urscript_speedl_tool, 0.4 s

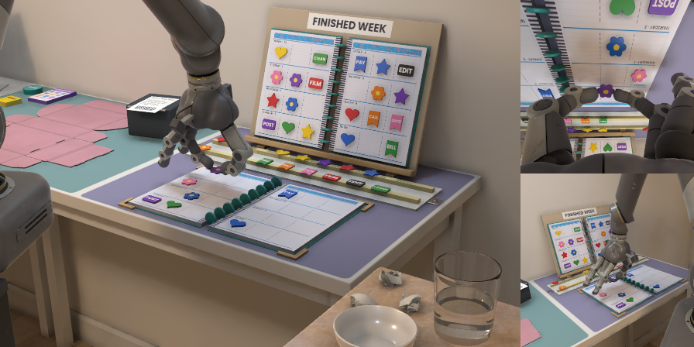R -95 541 1418, 7 98 17, -80 -4 59, 24, tips 0 -27 158, 30 111 167, 0 20 160, -30 111 168. Base. Camera 589, -1 36 93, 100 2 0

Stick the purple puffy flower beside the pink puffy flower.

speedl(in_tool([0.036, 0.032, 0.066, 0.00, 0.00, 0.00]), a=5)
rq_move(240)
set_thumb([0.000, 0.000, 0.000])
set_index([0.000, 0.000, 0.000])
set_middle([0.000, 0.000, 0.000])
set_ring([0.000, 0.000, 0.000])
set_base([0.000, 0.000, 0.000])
